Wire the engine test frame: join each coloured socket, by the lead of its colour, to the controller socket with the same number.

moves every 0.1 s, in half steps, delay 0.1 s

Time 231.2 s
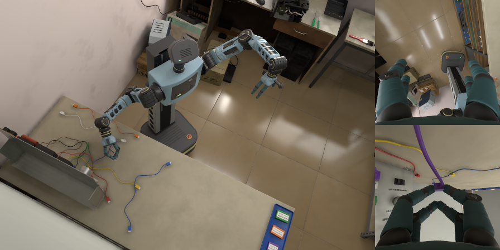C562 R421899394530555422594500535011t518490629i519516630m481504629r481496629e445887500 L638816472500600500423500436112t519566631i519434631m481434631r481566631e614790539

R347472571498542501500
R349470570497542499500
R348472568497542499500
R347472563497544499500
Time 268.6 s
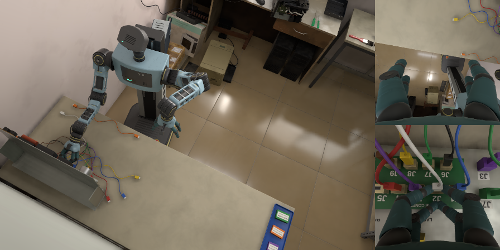C562 R358896381466554423592502461010t519487629i519513630m481505630r481496629e388894494 L502816402500600500404500528112t519566631i519434631m481434631r481566631e543790459

R486506480
Rt500534476i500453455
R490506487
hold
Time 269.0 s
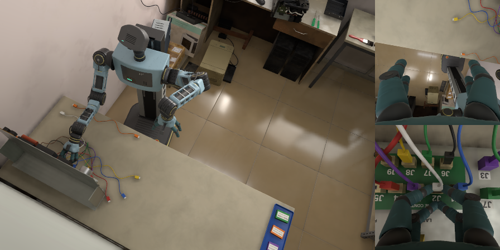C562 R358896380467553422593502462010t519487628i519513630m481505630r481496629e387893493 L502816402500600500404500528112t519566631i519434631m481434631r481566631e543790459

hold
R494504494497502499500t499519491i500470482m500471480r500528480
R498502501500504500500t499500500i500499500m500499500r500499500
R499500503t500498500i500502500m500502500r500498500
R502500503500502500500t500497500i500503500m500503500r500497500
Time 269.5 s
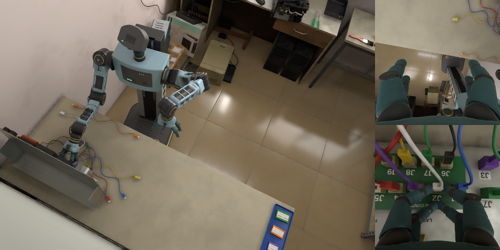C562 R357896380467553422592502462012t519486628i519515630m481505630r481495630e387893493 L502816402500600500404500528112t519566631i519434631m481434631r481566631e543790459

R503500505
hold
Rt501498501i500499500
R501498506
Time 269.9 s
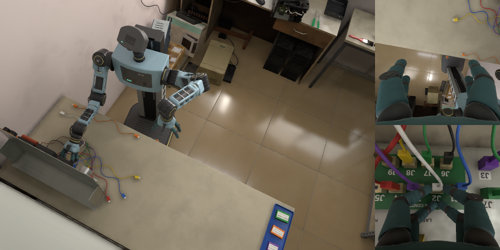C562 R358896380466554423592502461018t519484628i519517630m481508630r481492630e387894493 L502816401500600500404500528112t519566631i519434631m481434631r481566631e543790459

R507496521499500498500t501499500e511510512
R517492543498498497500t500495500i500503500m500508500r500492500
R534484573500486496500t499494501i500505501m500513501r500487501
R546476598502474496500t499497502r500488501
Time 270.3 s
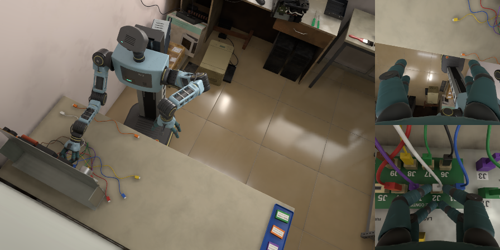C562 R359895383467554423592501461019t520482629i519517630m481510630r481490630e389895495 L501816401500600500404500528112t519566631i519434631m481434631r481566631e543790459

R562472617503456498500i500503501m500508501r500492501
R574472626506442499500t499500501i500502500m500504500e471530599
R594482621506434499500e472524596
R612494609507430501500e479516588
